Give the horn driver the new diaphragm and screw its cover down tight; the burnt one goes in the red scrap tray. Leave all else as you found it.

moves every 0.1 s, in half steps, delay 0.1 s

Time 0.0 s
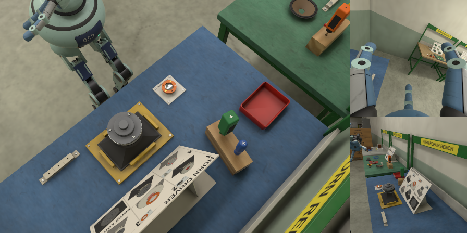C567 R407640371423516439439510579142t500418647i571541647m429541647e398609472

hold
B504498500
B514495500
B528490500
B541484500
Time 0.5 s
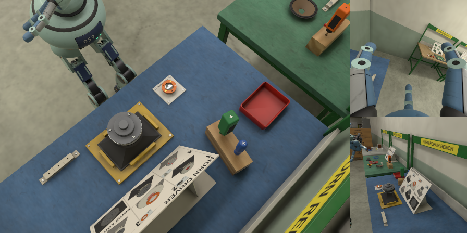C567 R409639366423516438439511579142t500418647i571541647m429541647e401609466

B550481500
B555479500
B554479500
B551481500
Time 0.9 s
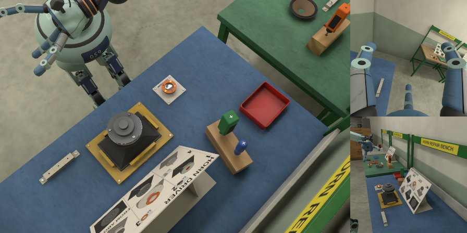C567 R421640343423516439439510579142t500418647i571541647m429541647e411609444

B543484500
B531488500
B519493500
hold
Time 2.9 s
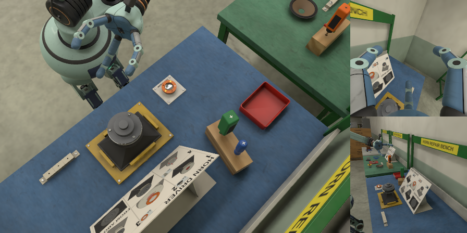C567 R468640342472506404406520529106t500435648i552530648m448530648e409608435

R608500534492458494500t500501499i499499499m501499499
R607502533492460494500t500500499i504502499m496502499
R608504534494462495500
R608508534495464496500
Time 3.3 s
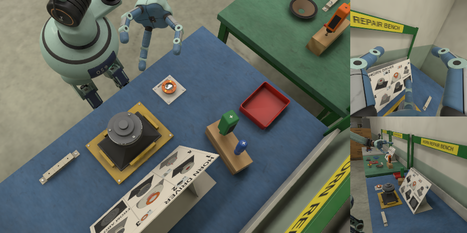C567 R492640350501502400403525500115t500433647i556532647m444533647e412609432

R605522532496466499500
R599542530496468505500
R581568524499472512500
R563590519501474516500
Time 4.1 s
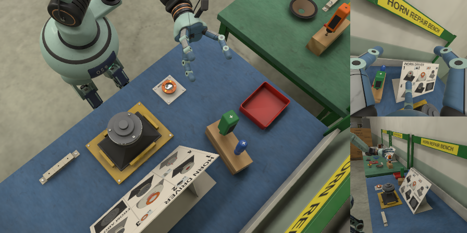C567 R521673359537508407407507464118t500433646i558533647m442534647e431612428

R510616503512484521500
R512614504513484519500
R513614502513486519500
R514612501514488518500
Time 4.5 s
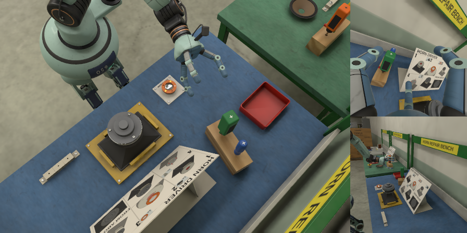C567 R524698360545521413412497453118t500433646i558533647m442534647e442616424

R515614496515488516500
R518610489514490515500
R525608476515492511500
R528598468514494508500
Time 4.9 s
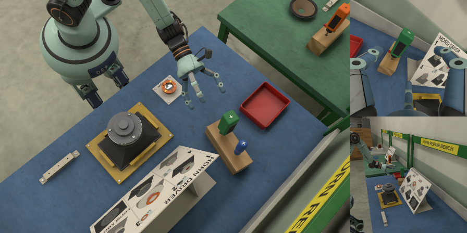C567 R528724357548535420416493447118t500433646i558533647m442534647e456625418

R516558477
hold
R500498500
hold
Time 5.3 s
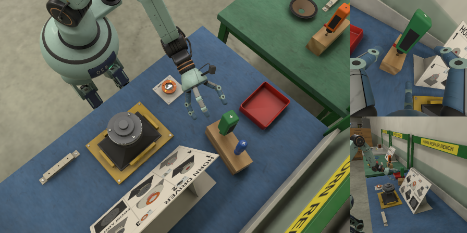C567 R530731354548539421417493445118t500433646i558533647m442534647e461630414

hold
R514514478514500508500
R528526458524500515500
R531528454524500515500
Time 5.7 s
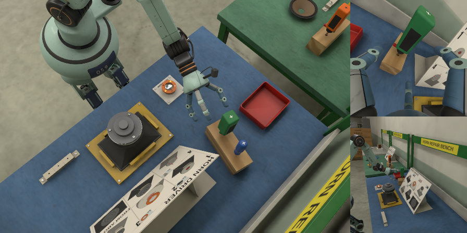C567 R533734350546548425417493445118t500433646i558533647m442534647e461630412

R530524455519500511500
R528518458511500505500
R524516460
R509512467
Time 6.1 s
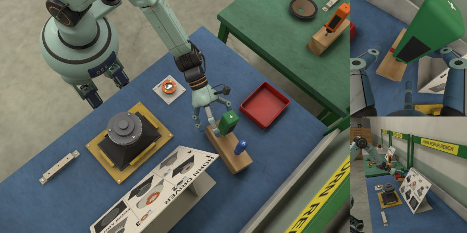C567 R540740340543557430417494445118t500433646i558533647m442534647e464635407

R494506474
R484502481
R482500487
R488500493t500502501
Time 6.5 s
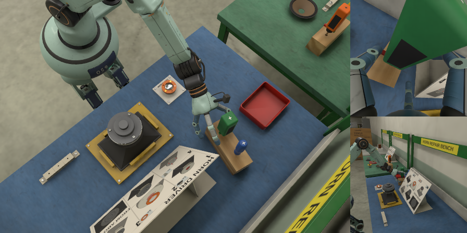C567 R538740336543557430417494444121t500429646i558534647m442534647e463635405

Rt500505501
hold
Rt500501500
R502500501t500499500i495497500m505497500
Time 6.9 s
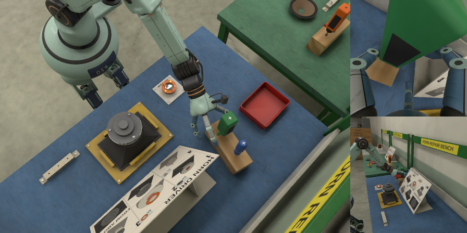C567 R537740336543557430417494444118t500433647i558534647m442534647e463635405

R510494507i490494500m510494500
R519488511i490494500m510494500
R518484513496500495500i490494500m510494500
R513484509493502490500i490494500m510494500
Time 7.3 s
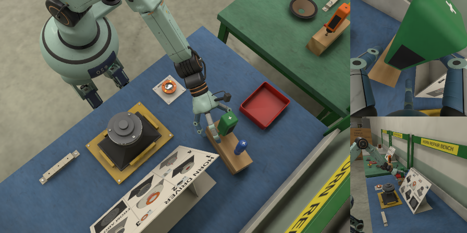C567 R540738338544556429417495445103t500432647i548528647m452528647e463635406

R509484509491504489500i490494500m510494500
R507484508490502490500t500504500i499500500m501499500
R505484506490502490500t500513500i492496499m508496499
R505482506490502490500t500510500i496498500m504498500
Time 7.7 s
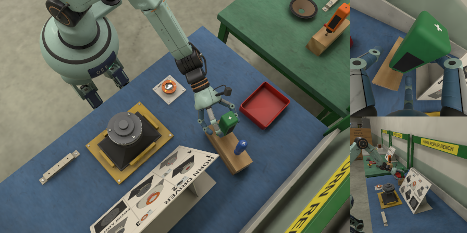C567 R541734339546547425415498447089t500436647i541524647m459523647e464635408

R505480506490502490500t500516500
R505478506490502490500t500513500i498499500m502499500
R505478504489502492500t500512500
R505478504489500492500t500501500i497498500m503498500
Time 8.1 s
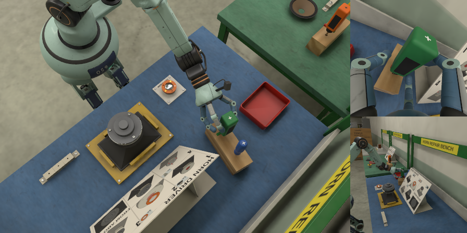C567 R543729340548538421415500448071t500454647i536521646m464521646e465635409

R503486502t500507499i488493498m512493498
Rt500515497i479488494m521488494
Rt500522495i475485490m525485490
Rt500499501i499499502m501499502
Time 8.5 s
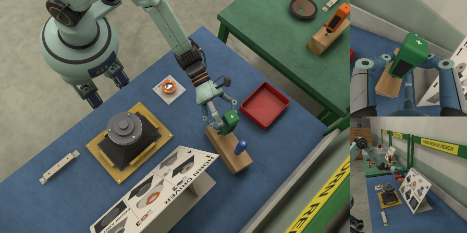C567 R543728341549534420415500448045t500461646i522514643m478515644e465635409

Rt500500501i505501503m494501503
Rt500509499i497495500m503496500
Rt500519495i484488492m515488492
Rt500524492i476485486m523484486
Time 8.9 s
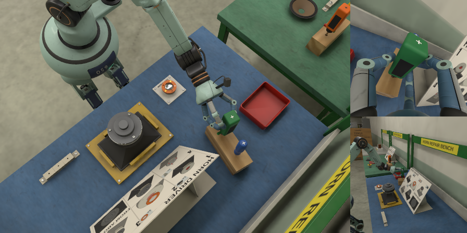C567 R543727341549534420415500448045t500461647i522514645m478515645e465634409

Ri479485488m521485488
Rt500525492i480484489m519485490
Rt500524492i484485490m516486490
hold
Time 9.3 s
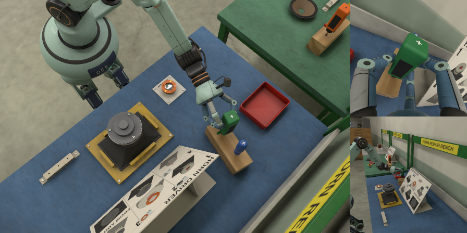C567 R543727341549534420415500448037t500462646i515514643m485514643e465635409

R500496500
R500478500
R500456500
R499432502
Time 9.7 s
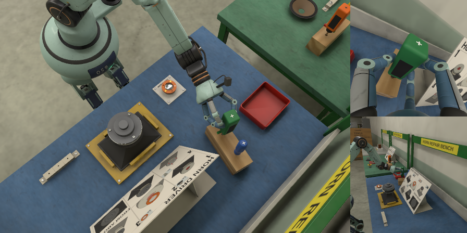C567 R543723340549535420415500448035t500462646i513514643m487514642e462632410

R499416502
R494408501498502499500
R484406501498504499500i487485491m513486492
R470404500500508500500
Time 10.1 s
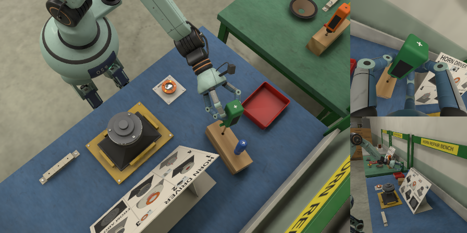C567 R541704341548534419414500449035t500462646i512515643m487514642e452623416

R456406500501512498500
R437420498501518498500
R421436497500522500500
R409454496500526500500i488484491m512486491
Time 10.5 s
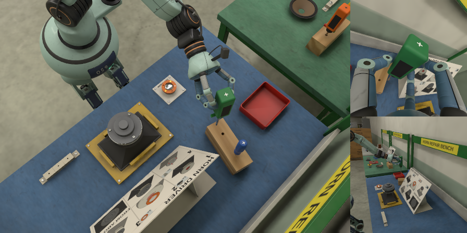C567 R528686340538534414409500460034t500462646i512515643m487514643e438615422

R402468495498530499500
R401480493498534499500
R405488491501536498500
R409492488500536500500
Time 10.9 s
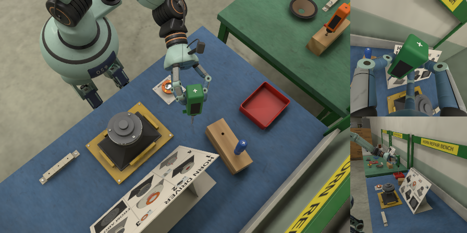C567 R506681338518534408402502482034t500462646i512515643m487514643e428612426

R411494487500538500500i489483491m512485491
R415496485500538500500
R413498484500538500500
R416500483498538499500
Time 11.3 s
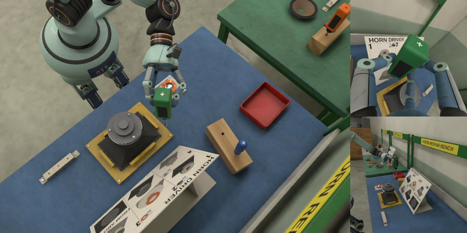C567 R486680335492534406400502509034t500462646i512514643m487514643e425611427

R417502484498538499500
R420506484500536500500
R429512485500534500500i490482491m511485491
R453522490500524500500
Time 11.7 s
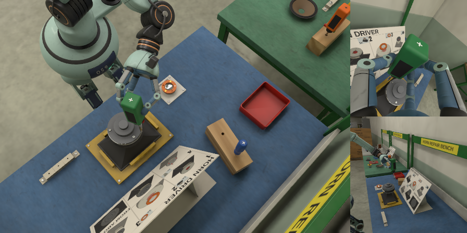C567 R469681332469534412406502534034t500462646i512514643m487514643e426611425

R476530495500512500500
R493522500
hold
hold
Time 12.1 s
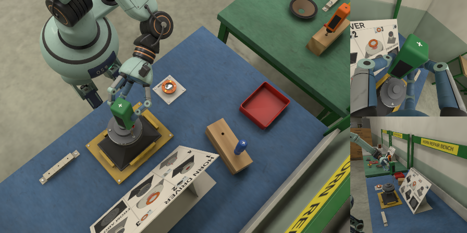C567 R466686331464535413408502539034t500462646i512514643m488514643e428612423

hold
Ri490481491
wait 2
R498508503
R498516506
R499516504
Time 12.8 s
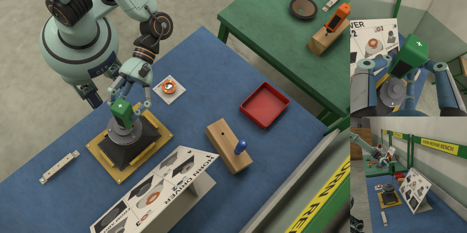C567 R465688331464535413408502539034t500462646i513514643m488513642e429612423

R499512502
R500510500
R500510500
R500512500i491480491m510485492
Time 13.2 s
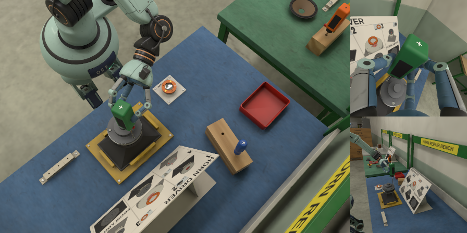C567 R465690332464534413408502539034t500462646i513514643m488513642e430613422

R500512500
hold
R500508500
R500508500m507486493
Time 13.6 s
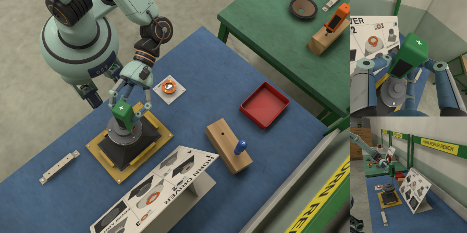C567 R465691332464534413408503539034t500461646i514513643m489513642e431613422

R500508500502500501500
hold
hold
hold
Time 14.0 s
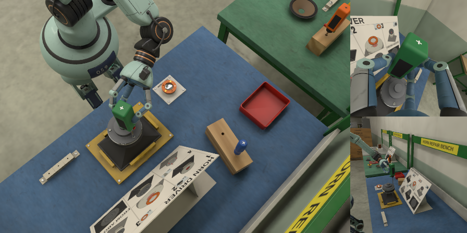C567 R465691332464534413408504539034t500461646i514513643m489513642e431613422

hold
hold
R500510500i489481490m506485494
R500512500
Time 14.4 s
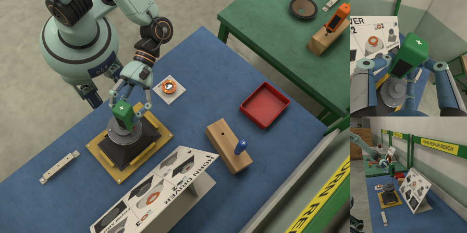C567 R465691332464533413408504539034t500461646i514513643m489512642e431613422

hold
hold
Rm504486495
hold
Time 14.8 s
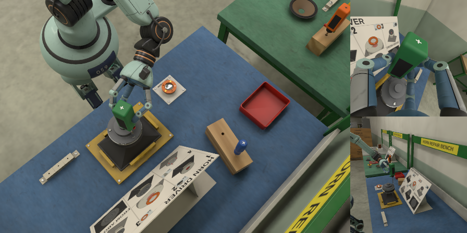C567 R465691332464533413408504539034t500460646i515512643m490512642e431613422

R500510497i485487490m510488492
hold
hold
hold
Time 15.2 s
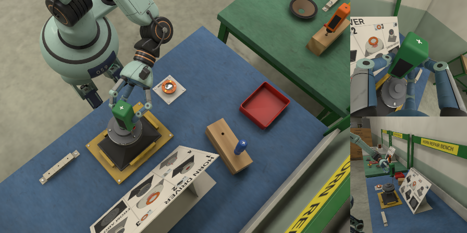C567 R465691332464533413408504539033t500461646i514513643m490513642e431613422

hold
hold
hold
hold
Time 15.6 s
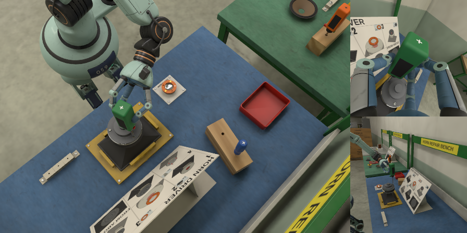C567 R465691332464533413408505539033t500461646i513513643m491513642e431613422

hold
hold
hold
hold
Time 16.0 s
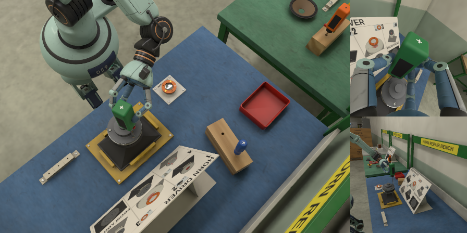C567 R465691332465533413408505539033t500461646i513513643m491513641e431613422

hold
R498512499
hold
hold
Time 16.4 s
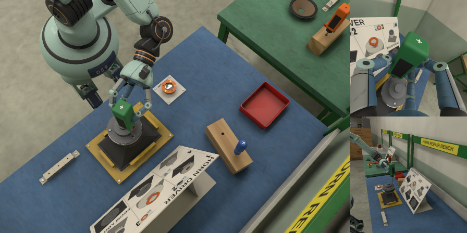C567 R465691332465533413408505539033t500461646i513513643m491513641e431613422

hold
hold
hold
hold
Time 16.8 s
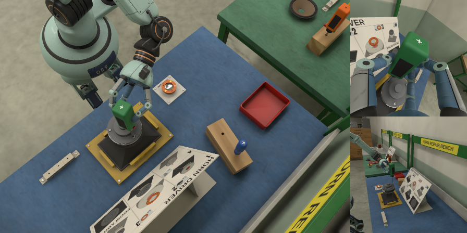C567 R465691332465533413408505539033t500461646i513513643m491513641e431613422

hold
hold
hold
hold
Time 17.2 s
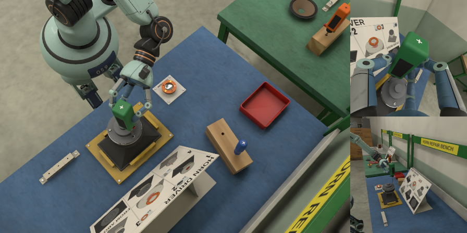C567 R465691332465533413408505539033t500461646i513513643m491513641e431613422

hold
hold
hold
R498502499
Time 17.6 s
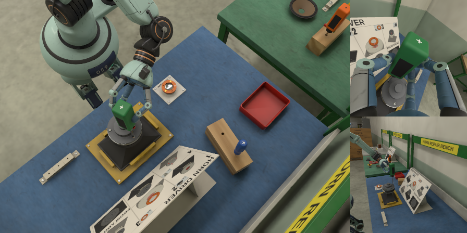C567 R465691332465533413408505539033t500461646i513513643m491513641e431613422

R498492499
R498476499
R497462500i490486492m511486491
R486460505
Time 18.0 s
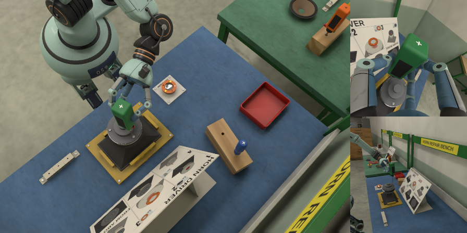C567 R465686332464534413408503539032t500461646i510514642m490513642e428612424

R475470507
R460484511
R451496513499500502500
R447500516
